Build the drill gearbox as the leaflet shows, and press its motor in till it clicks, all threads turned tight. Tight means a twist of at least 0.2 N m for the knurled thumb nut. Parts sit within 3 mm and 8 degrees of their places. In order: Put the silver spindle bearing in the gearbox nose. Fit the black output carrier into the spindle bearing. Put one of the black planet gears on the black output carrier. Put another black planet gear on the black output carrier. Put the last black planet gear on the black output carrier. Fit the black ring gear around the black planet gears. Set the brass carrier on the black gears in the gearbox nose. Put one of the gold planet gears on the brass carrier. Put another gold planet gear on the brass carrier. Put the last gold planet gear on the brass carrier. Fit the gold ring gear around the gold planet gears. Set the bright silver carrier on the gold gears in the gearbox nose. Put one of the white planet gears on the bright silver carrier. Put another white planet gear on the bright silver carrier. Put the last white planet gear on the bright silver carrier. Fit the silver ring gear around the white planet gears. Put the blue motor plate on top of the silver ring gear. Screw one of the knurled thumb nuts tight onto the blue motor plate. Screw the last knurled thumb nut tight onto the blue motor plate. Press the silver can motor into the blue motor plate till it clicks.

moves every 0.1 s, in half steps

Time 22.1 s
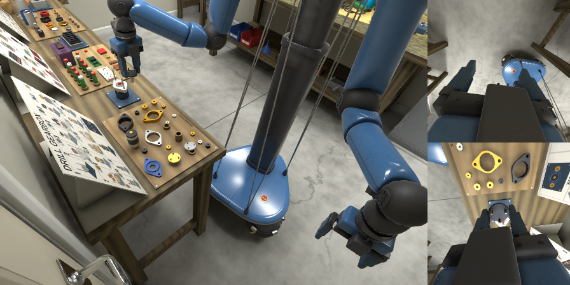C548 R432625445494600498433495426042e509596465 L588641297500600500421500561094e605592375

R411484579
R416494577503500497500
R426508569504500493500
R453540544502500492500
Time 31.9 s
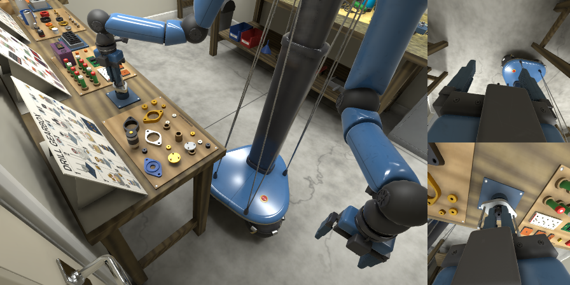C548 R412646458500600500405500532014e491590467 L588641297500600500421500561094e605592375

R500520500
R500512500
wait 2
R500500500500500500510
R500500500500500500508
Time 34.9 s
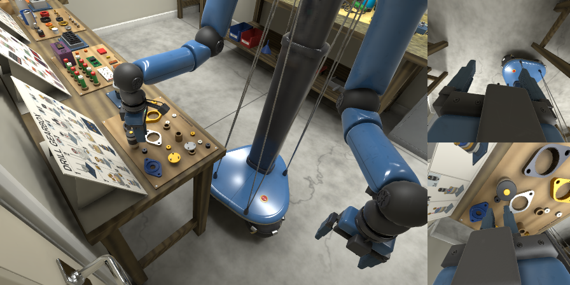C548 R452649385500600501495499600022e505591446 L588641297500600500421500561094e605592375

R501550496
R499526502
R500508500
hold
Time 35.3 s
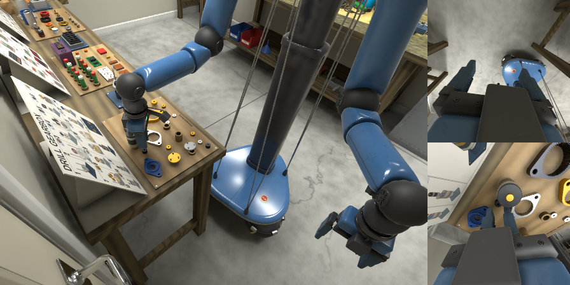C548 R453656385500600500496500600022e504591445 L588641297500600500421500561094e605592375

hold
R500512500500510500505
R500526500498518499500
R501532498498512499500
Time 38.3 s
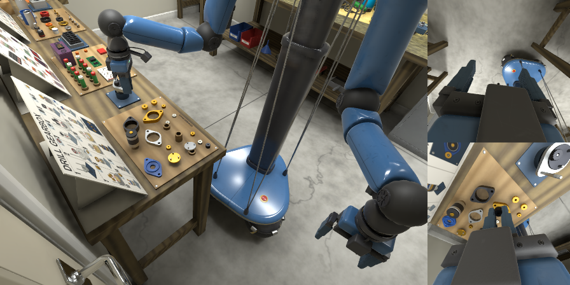C548 R432633431501600499490501600014e504594461 L588641297500600500421500561094e605592375

R446482613502490501500
R448482616502490501500
R449488612502490501500
R455504597502490501500
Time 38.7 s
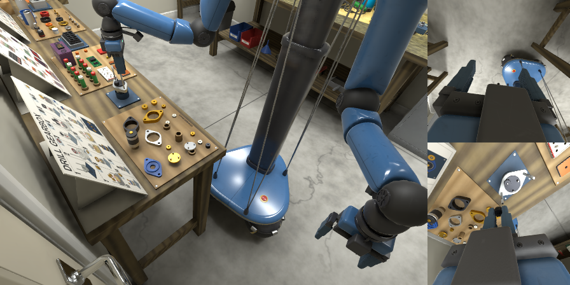C548 R421630455500600499483501598014e498593466 L588641297500600500421500561094e605592375

R466522575
R481538542501496502500
R492542512
R499528502
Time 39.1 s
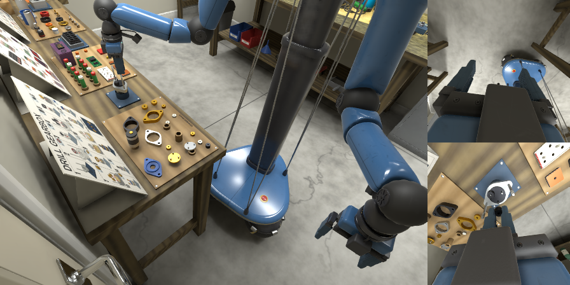C548 R418638463500600500480500598014e496592469 L588641298500600500421500561094e605592375

hold
hold
hold
R501514498
R501526498501500498500
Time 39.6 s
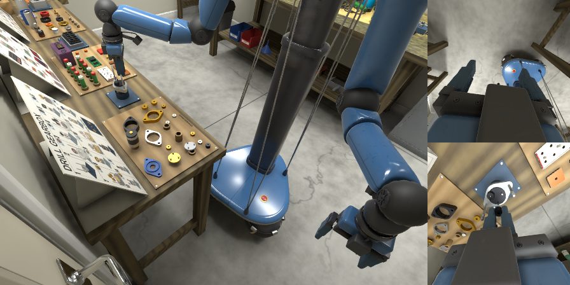C548 R418639463499600500480500598014e497593469 L588641297500600500421500561094e605592375

R500526500
R498522499
R500518500
R500516500
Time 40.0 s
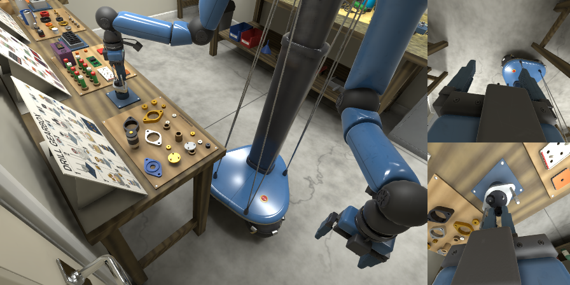C548 R418645463501600500480500598014e497593468 L588641297500600500421500561094e605592375

R500518500
R500520500
R500514500
hold
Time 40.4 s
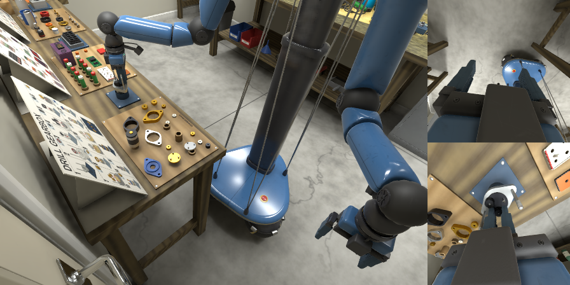C548 R418649463500600500480500598015e497593468 L588641297500600500421500561094e605592375

hold
R500500500
hold
hold
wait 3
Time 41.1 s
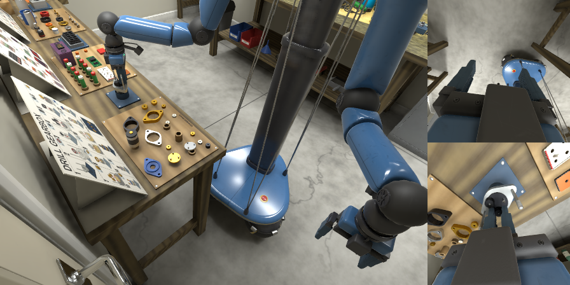C548 R418649463500600500480500598014e497593468 L588641297500600500421500561094e605592375

hold
hold
R500500500500500500510
R500500500500500500507
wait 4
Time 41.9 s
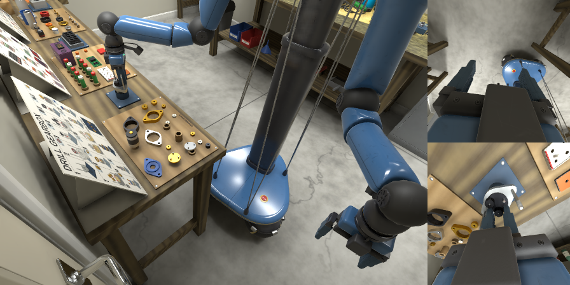C548 R418649463500600500480500598021e497593468 L588641297500600500421500561094e605592375

R500494500
R500472500
R500448500
R502424499500502500500
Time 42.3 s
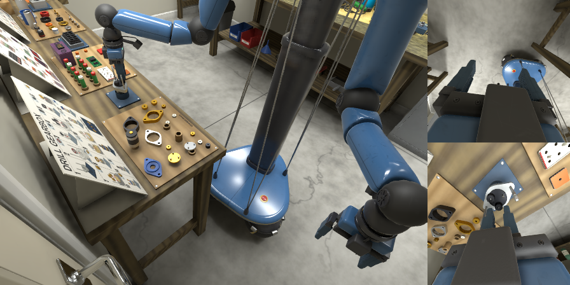C548 R418640463500600500480500598021e497593468 L588641297500600500421500561094e605592375

R513414491500504500500
R543444469500514500500
R573482445500524500500
R593506430500530500500
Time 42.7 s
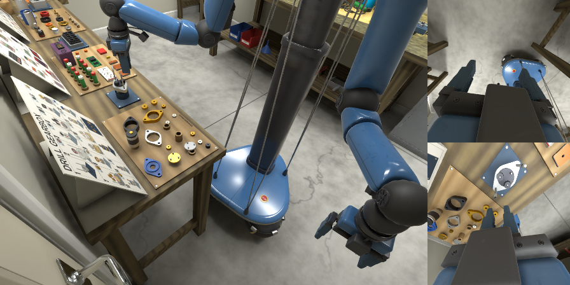C548 R429631454499600500493500600021e503594467 L588641298500600500421500561094e605592375

R601518424499532498500
R603524423499534498500
R603526423500534500500
R603526425498534499500
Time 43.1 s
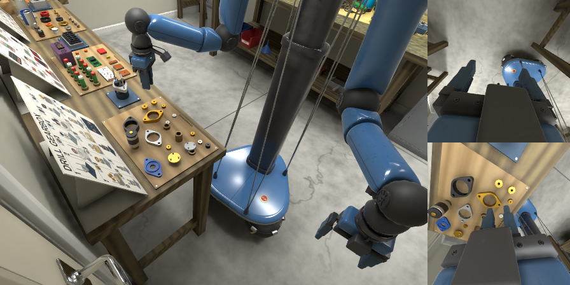C548 R452636437499600501519500598021e521597468 L588641297500600500421500561094e605592375

R601524424498534499500
R603524423499532498500
R603526423499532498500
R601526422498534499500
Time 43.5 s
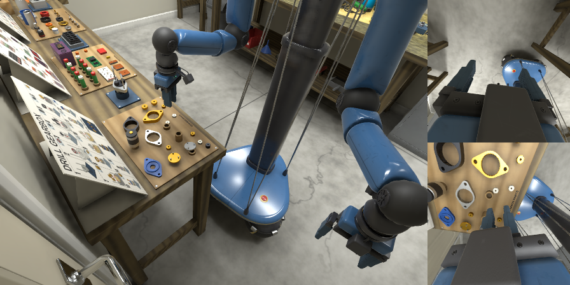C548 R474641420500600501543500590021e530597474 L588641297500600500421500561094e605592375

R601524422498534499500
R601526422498534499500
R601528424499534498500
R598532426499532498500
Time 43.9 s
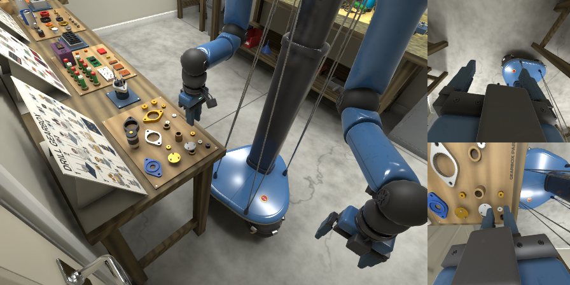C548 R494646405500600501563500578021e529597476 L588641298500600500421500561094e605592375

R588536433498528499500
R560542456498518499500
R530542476499510498500
R511526491
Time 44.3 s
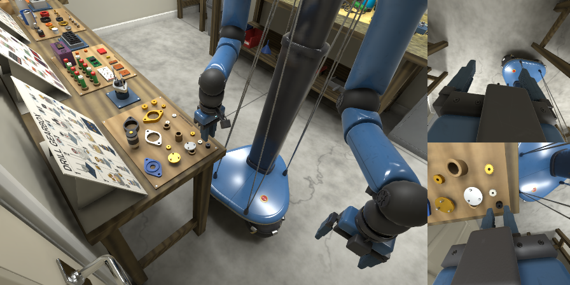C548 R508655395500600501574500568021e526597472 L588641297500600500421500561094e605592375

hold
R500500500498500499500
hold
R500502500500500500505
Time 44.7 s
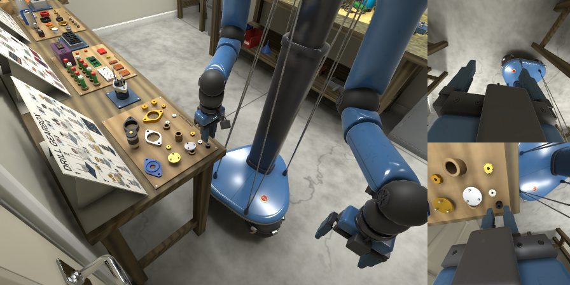C548 R508656395500600500574500567021e526597473 L588641298500600500421500561094e605592375

R500514500
R501526498
R501532498
R500532500
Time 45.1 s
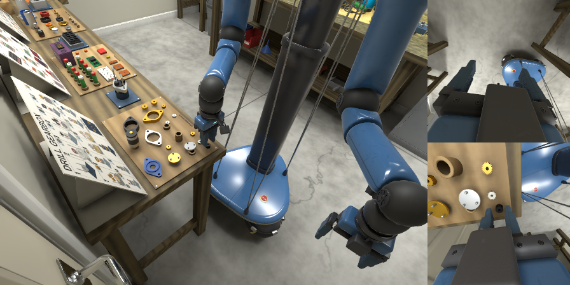C548 R508662394500600500574500567026e526597472 L588641297500600500421500561094e605592375

R500530500
R500526500
R502516501
hold
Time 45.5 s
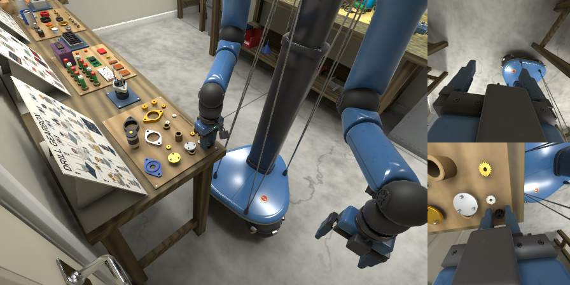C548 R508666394500600500574500567026e526597472 L588641297500600500421500561094e605592375

hold
R500498500500500500479
hold
hold
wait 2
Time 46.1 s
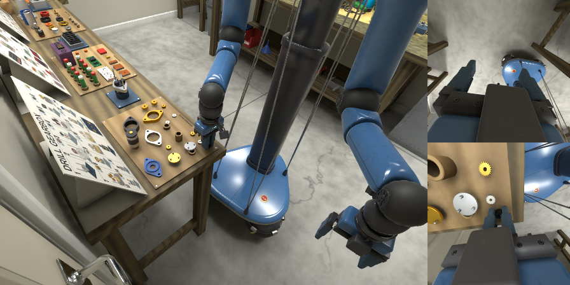C548 R508666394500600500574500567014e526597472 L588641297500600500421500561094e605592375

hold
hold
R498486501
R494466505
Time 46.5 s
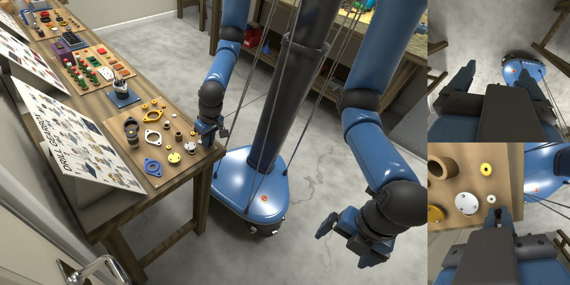C548 R508664394500600500574500568014e526597472 L588641297500600500421500561094e605592375

R475456520
R445452542
R422456558
R411464565
